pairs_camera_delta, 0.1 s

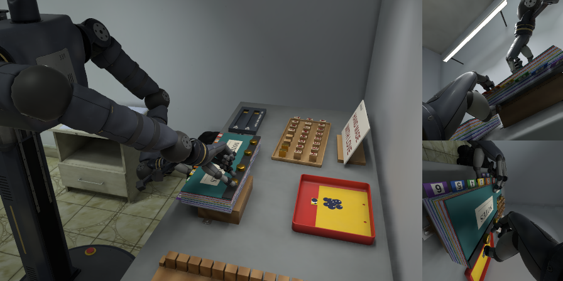R 55 100 1003, 72 63 28, 5 -45 89, 21, tips 14 22 124, 15 72 125, 6 44 74, -10 41 65, -21 39 59. L -16 78 1146, 94 30 -19, -17 85 49, 34, tips 15 -23 124, 23 -72 125, 6 -72 124, -11 -43 56, -22 -42 51. Base. Camera 1433, -2 -89 -45

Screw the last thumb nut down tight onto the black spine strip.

R: position x=+0 y=+6 z=+1 rotation rx=-0.2 ry=-1.4 rz=-0.3 grip=-1 thumb thumb_x=+0 thumb_y=+0 thumb_z=+0 index index_x=+0 index_y=+0 index_z=+0 middle middle_x=+0 middle_y=+0 middle_z=+0 ring ring_x=+0 ring_y=+0 ring_z=+0 little little_x=+0 little_y=+0 little_z=-1 | L: position x=+1 y=+0 z=+0 rotation rx=+0.2 ry=-0.2 rz=+0.4 grip=-15 thumb thumb_x=+7 thumb_y=-51 thumb_z=-27 index index_x=-2 index_y=+25 index_z=-8 middle middle_x=+0 middle_y=+22 middle_z=-8 ring ring_x=+0 ring_y=+0 ring_z=+0 little little_x=+1 little_y=+1 little_z=+1 | base forward=+0 left=+0 turn_left=+0.0
